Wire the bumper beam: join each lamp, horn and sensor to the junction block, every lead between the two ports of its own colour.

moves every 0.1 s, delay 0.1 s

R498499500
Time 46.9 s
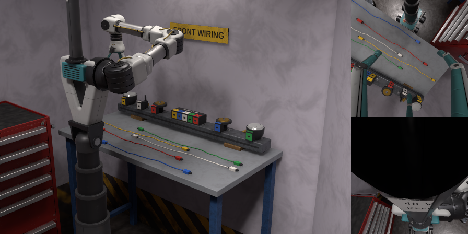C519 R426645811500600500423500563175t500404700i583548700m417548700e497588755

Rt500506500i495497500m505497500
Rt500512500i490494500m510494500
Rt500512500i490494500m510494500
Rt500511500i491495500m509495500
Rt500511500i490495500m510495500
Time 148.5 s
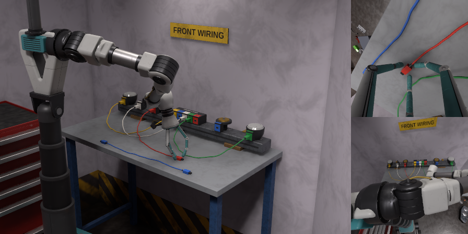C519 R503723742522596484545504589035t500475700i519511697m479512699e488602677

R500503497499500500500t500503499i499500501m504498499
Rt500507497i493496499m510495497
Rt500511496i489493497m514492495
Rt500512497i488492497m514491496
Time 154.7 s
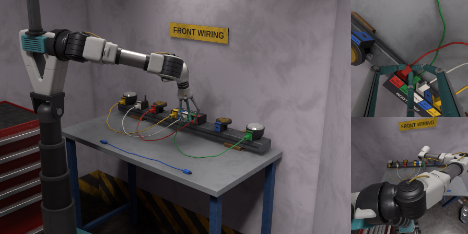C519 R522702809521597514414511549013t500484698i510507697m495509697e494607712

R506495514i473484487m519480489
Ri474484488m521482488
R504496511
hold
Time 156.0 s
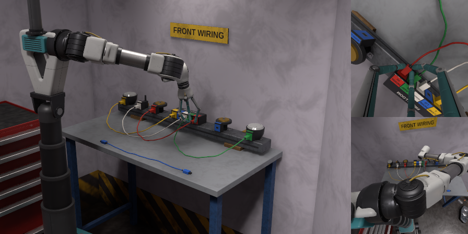C519 R521702809521597515414511549019t500480699i513508698m494511697e494607710

R484472489500495500500t500493500i507503500m489504501
R474469485500490500500i507504501m487503502
R462476479501484500500t500497501i506503501m488501502
R453486476501480501500m493500501
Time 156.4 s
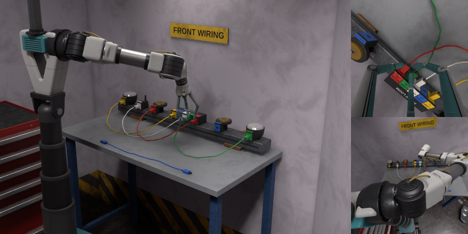C519 R517695806520597516411511544034t500474699i520512699m483513698e494603703

R447498475501477501500
R443505478500475501500
R441508481500474501500t500499500i501501501
R440509484500474501500
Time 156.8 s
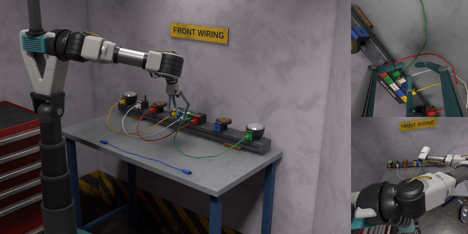C519 R499694798515596522402511518038t500475700i522513699m478513699e493602694

R439510486501474502500i501500500e497497485
R439511487501474502500
R439511489501474502500
R439511491500474501500
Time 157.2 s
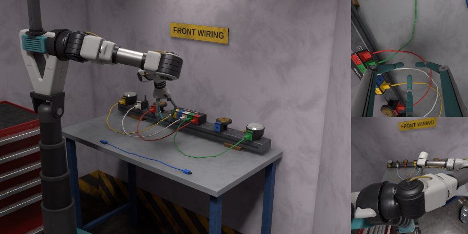C519 R482697795508596525401509494039t500474700i522513700m478513699e493601690

R439511492500474501500
R439511494500474501500
R440511495500474502500
R441511496500474502500
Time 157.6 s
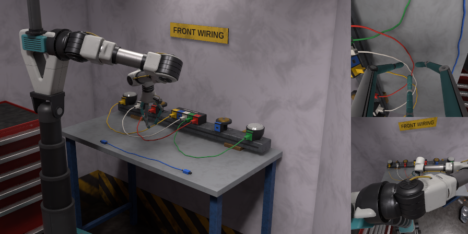C519 R461701793498596526407508463039t500474700i523513699m478513699e492605692

R441511497500474502500
R442511498500474501500
R441512497500474501500e500514520
R440513495500474501500e499516522
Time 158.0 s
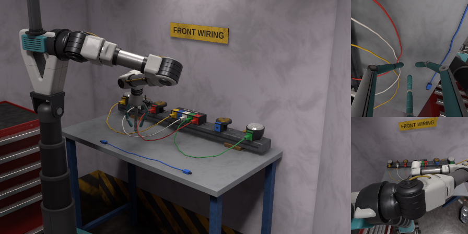C519 R442705792490596524421507439039t500474700i523513699m478513699e492610698

R438513491500474502500e498516522
R438514488500475502500e496519522
R443515489500477501500e495520522
R450517491500481501500e494520522
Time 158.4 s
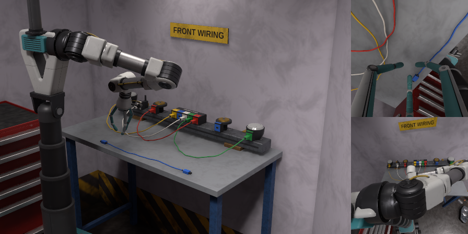C519 R425709789483596521438506422039t500474700i523513699m478513699e491616706

R460518496500485501500
R470518499500490501500
R481513500
hold
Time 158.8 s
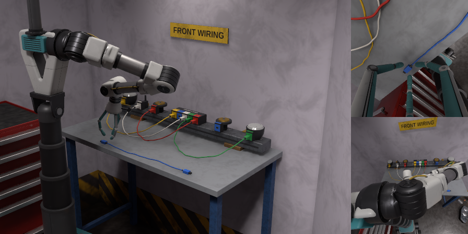C519 R412715788479596518452505413039t500474700i523513699m478513699e489622713

hold
hold
hold
R494505502
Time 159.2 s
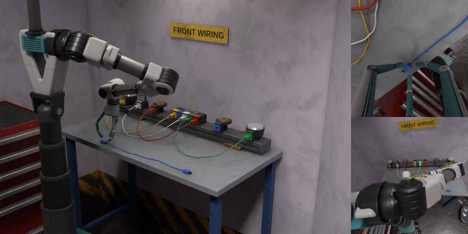C519 R412716788478596518452505412039t500474700i523513699m478513699e489623713

R490510503
R487516504
R488518503
R491517502
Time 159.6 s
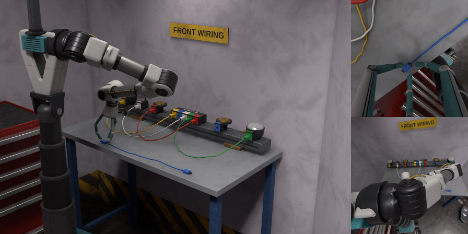C519 R409720789478596518452505412039t500474700i523513699m478513699e487626716

R493514501
R496509500
hold
hold
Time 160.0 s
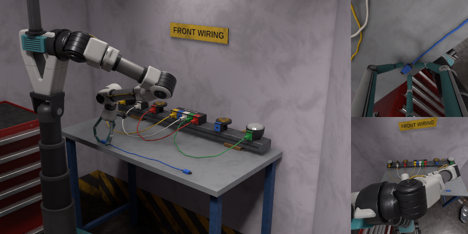C519 R408723789479596518452505412036t500474700i519511697m478513699e486628717

Rt500506500i499500502m504497501
Rt500511499i495497502m508494500
Rt500504499i499499501m504497499
Rt500508498i493496499m509495497
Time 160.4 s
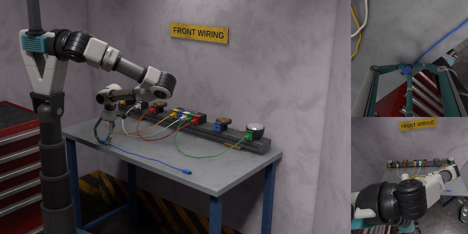C519 R408724789479596518452505412023t500481699i514508697m484509699e486628717

Rt500511496i489493497m513492495
Rt500512496i488493496m513492495
Rt500512496i490492496m510492496
Rt500510498i494493498m506493498
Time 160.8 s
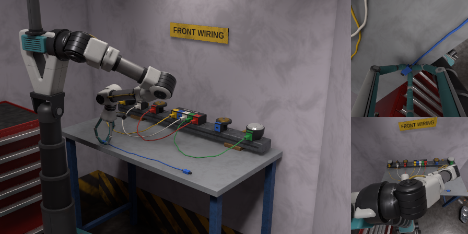C519 R407724789478596518452506412016t500483699i510508697m489509698e486629717

Rt500508499i496494499m503494499
Rt500508498
Rt500509497i495493498m505492498
Rt500511497i493492497m507491497
Rt500512496i492490496m508490496
R499496500t500517494i486487493m514487493
R499489500500501499500t500519493i485486492m515486492
R501480501500504499500t500516494i488488494m511487494
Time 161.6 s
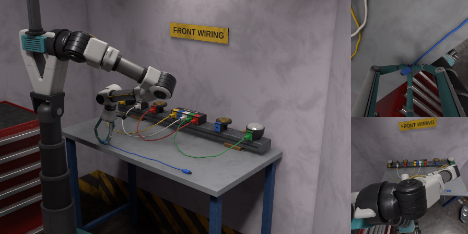C519 R408723789479596518452505412015t500483699i509507697m489508698e486628717

R504471502500509499500t500513496i492489496m507489496
R514468507500514499500i493489496
R527470513500519500500
R539474519500523499500
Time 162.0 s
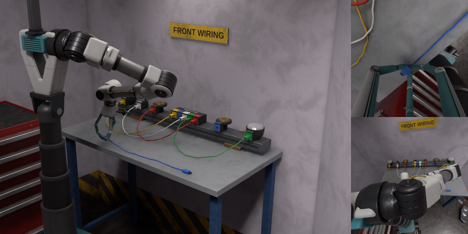C519 R410716791481596520444506417015t500482699i509506697m489507698e488625715

R547478522499525499500
R550481521499526499500
R550482517500526499500t500515495m506490497
R549483512500526499500
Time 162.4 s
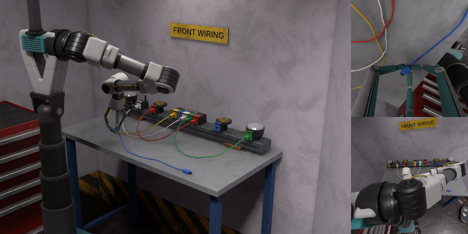C519 R427709798488596524422506437015t500482699i509506697m489507698e490619711

R548483509500527498500
R547483508500527498500
R547483508500527499500
R547483509500526499500
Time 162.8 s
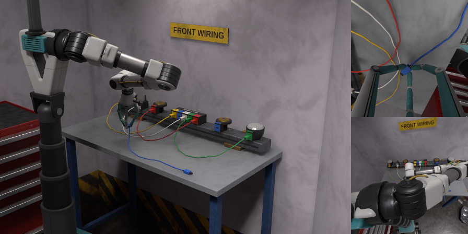C519 R441704800496597526409507459015t500483699i509507697m489507698e492615706

R548483510499527499500t500516495i494489496m505489497
R548483512499527499500
R548483514499527499500
R549485515499526499500t500514496i489493496m513492495e503489503
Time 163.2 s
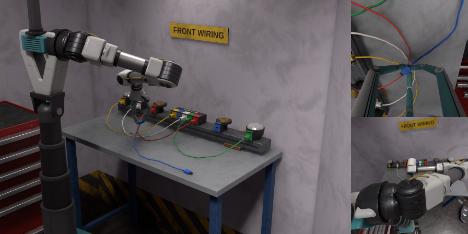C519 R459699804504597525401507490015t500483699i509506697m488507698e493612705

R549485516499526499500e503490506
R550487517499526499500e503491509
R550489518499527499500
R549494520499527499500
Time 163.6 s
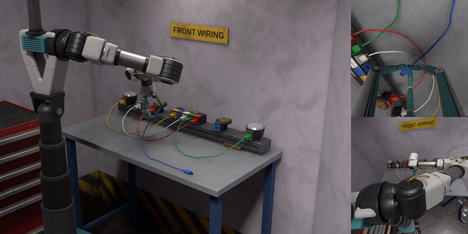C519 R473695808511597522401507514015t500483699i509508697m491509698e493609708

R546500522499526499500
R541508524500523499500
R535515526500518499500
R527518525500512499500
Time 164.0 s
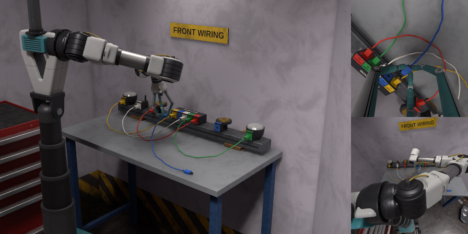C519 R490697816517597517410508543014t500483699i509508697m491509698e493611715

R519518522500507499500
R511513515
R505507508
R501502503
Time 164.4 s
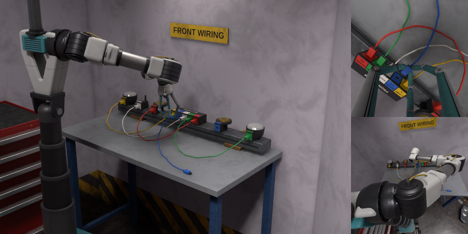C519 R495702821518597515413509548014t500483699i509508697m491509698e492614721

hold
hold
hold
R501498503
R504498506
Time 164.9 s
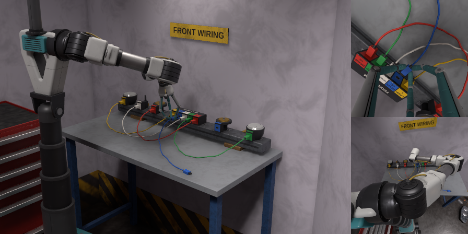C519 R496702822518597516413509548014t500483699i509508697m491509698e492614721

R506498509
R507498510
R506499509
R506498508
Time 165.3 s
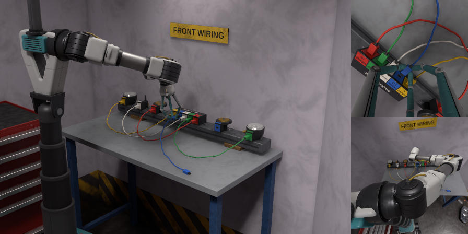C519 R498702825518597516413509548014t500483699i509508697m491509698e491614724

R506499507
R505498507
hold
R502498505500500499500t500515495i486489493m511488494
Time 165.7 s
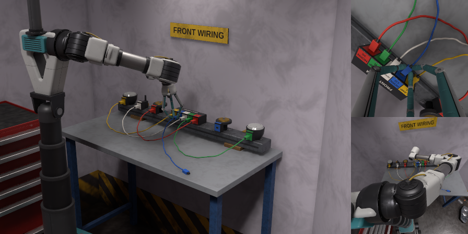C519 R500702826518597515413509548015t500484699i510508698m492509698e491614725

Rt500517494i482488492m513487493
R501498503t500519494i480487491m515485493
Rm514486493
hold
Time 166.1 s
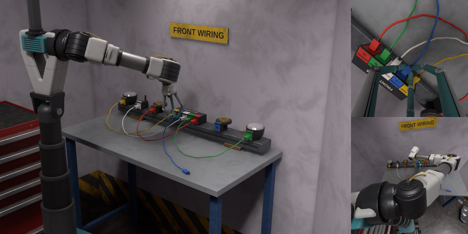C519 R500702827519597515413509548014t500484699i510508698m493509697e491615726

Rt500521492i477485489m517483491
R503497506t500523491i475484487m519482489
R505496510t500524491i474484487
R507495513i473483486m520481488
R508494514t500525491i472483486m520480489
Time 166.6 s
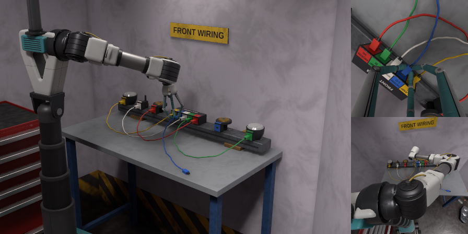C519 R500702827518597514413509548013t500484698i510508697m494509697e491615727

R507494514i473482487m522482488
R505495511
hold
hold
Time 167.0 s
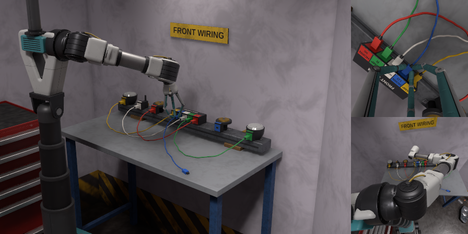C519 R501702828518597514413509548013t500484698i511508698m496509696e490615729

R501497504
R497499498t500519493i479487491m515486492
R496499496t500506498i493496498m505495498
R496499496t500499500i501500500m499500500
R496499496t500499500i502500500m499500500
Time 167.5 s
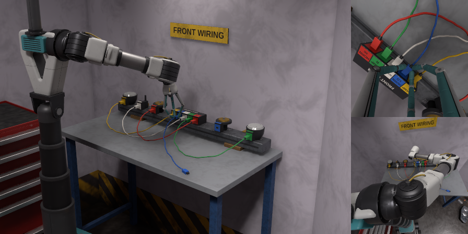C519 R501702828519597515413509548014t500483699i510508698m496510697e491615727

R495498496500500500500t500499500i503501501m498501500
R495490494t500499500i504501501m498501500e503493494
R494480491500502500500t500499500e504490491
R492472483500506500500t500493500i508504500m489503501e506486484
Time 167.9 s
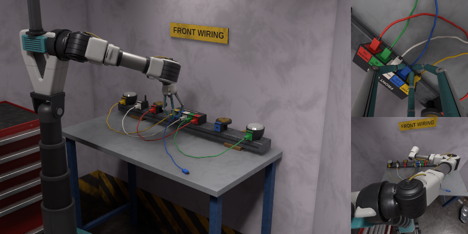C519 R500700826519597515413509548020t500480699i514509698m493511697e491613725

R490470473500511500500t500494501i507504501m488502502
R488477462500516500500i506503501m489501502
R487486453501521500500m494500501
R488497448501524500500i502500500
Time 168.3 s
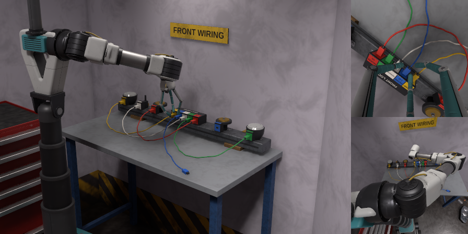C519 R497693819521597513419509558036t500474700i521513699m481513699e493610717

R491503446501526500500m498500500
R495506446500526500500
R497507446500526500500
R500508446500526500500
